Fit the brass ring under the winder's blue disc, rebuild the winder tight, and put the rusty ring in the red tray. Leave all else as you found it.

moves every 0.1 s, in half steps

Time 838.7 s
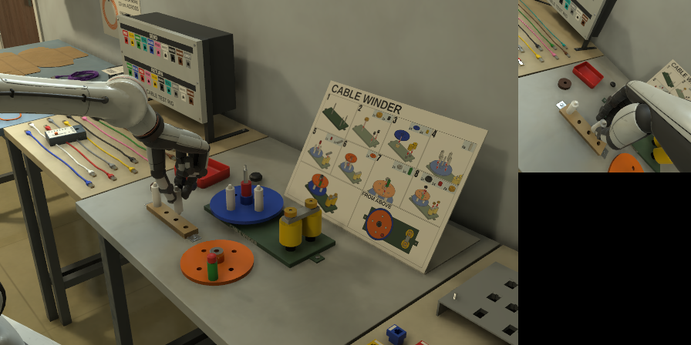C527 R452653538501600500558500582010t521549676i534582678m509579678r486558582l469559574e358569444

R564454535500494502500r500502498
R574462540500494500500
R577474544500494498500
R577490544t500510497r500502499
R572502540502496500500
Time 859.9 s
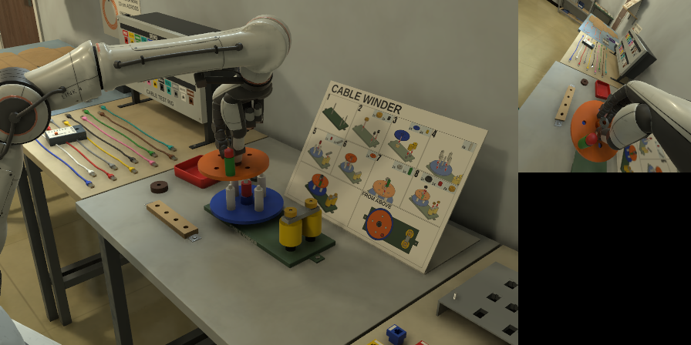C527 R485627531500600499465501593018t521549676i534588678m508589677r486560579l469560572e404576465

R525516587
R521522578
R515526550504502497500
R508526525
R501516506
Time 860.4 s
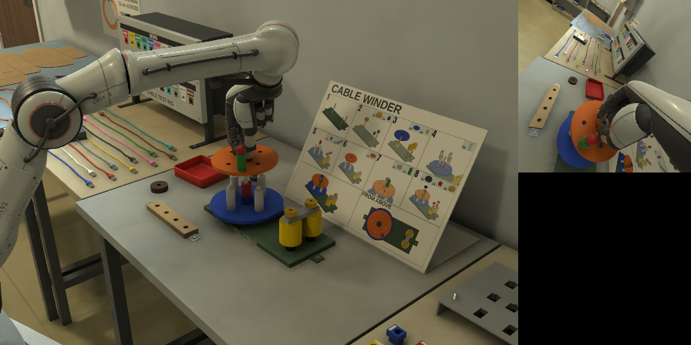C527 R489634546499600499466500594018t521549676i534588678m508589677r486560579l469560572e412582473

hold
hold
hold
hold
R498500498500502500500
R498502498498504500500
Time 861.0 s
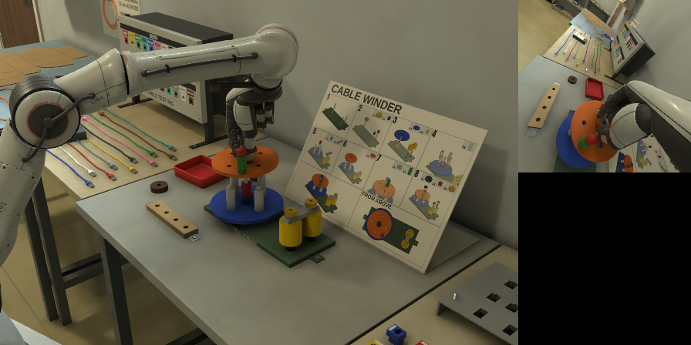C527 R489635546500600500467500594018t521549676i534588678m508589677r486560579l469560572e412581472

R498502498498506500500t504522492i497486495r499501500
R498500498
R498502498500502498500
R498506498
R498508498
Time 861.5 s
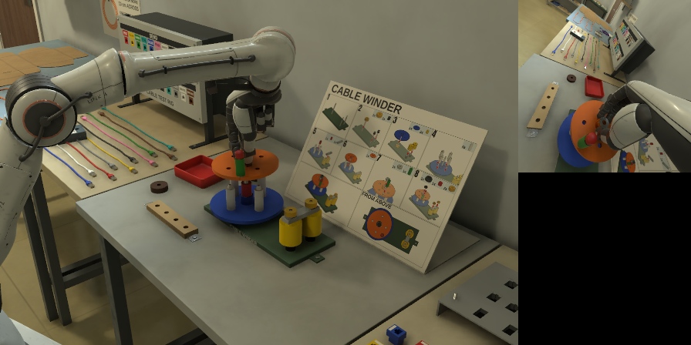C527 R489637546500600499470501595018t521549676i534587678m508589677r485561580l469560572e411580472

R498508498
R498508498
R498508498
R498508498
R498506498
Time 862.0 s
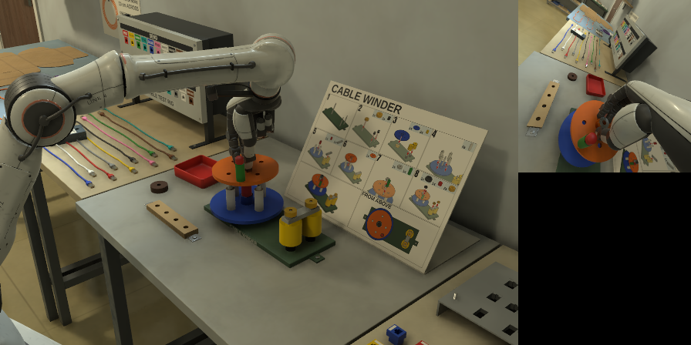C527 R489640546500600499470501595018t521549676i534587678m508589677r485561580l469560572e410580472

R498506498
R498508498
R498508498
R498508498
R498506498
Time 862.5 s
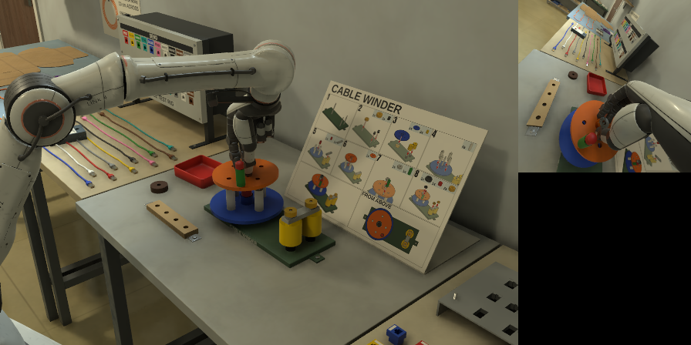C527 R489643546500600499470501595018t521549676i534587678m508589677r485561580l469560572e410580472

R498506498
R498508498
R498508498
R498508498
R498508498
